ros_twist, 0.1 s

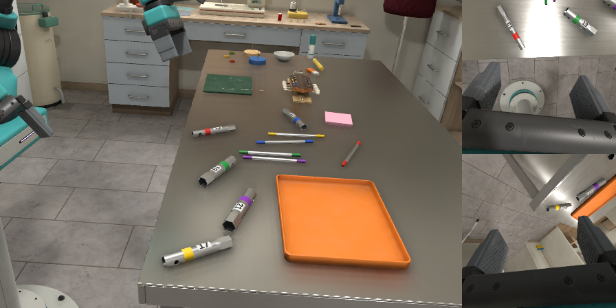R 467 -370 176, 55 15 -82, 36 84 40, 94. L 584 102 218, 43 -16 -89, -7 -99 15, 94. Camera 847 -890 497, -10 88 -47, 99 15 6

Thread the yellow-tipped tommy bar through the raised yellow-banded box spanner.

right_twist: {linear: {x: 0.001, y: 0.000, z: 0.000}, angular: {x: 0.00, y: 0.00, z: 0.00}}
right_gripper: {position: 0.088}
left_twist: {linear: {x: 0.001, y: -0.001, z: 0.000}, angular: {x: 0.00, y: 0.00, z: 0.00}}
left_gripper: {position: 0.086}
